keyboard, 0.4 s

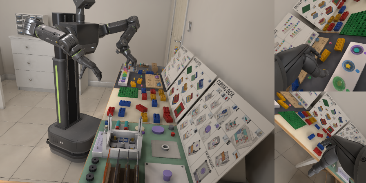R -219 348 1034, 0 100 0, 100 0 6, 81, tips 13 -10 103, 18 89 104, 3 90 105, -11 90 102, -24 88 86. L -13 426 1540, 0 100 0, -91 0 42, 31, tips 13 -9 105, 13 -68 105, 5 -37 62, -9 -34 55, -18 -33 50. Base. Camera 515, 3 36 93, 100 -8 0

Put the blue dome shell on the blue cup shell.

L> d82 r3 s41 x1
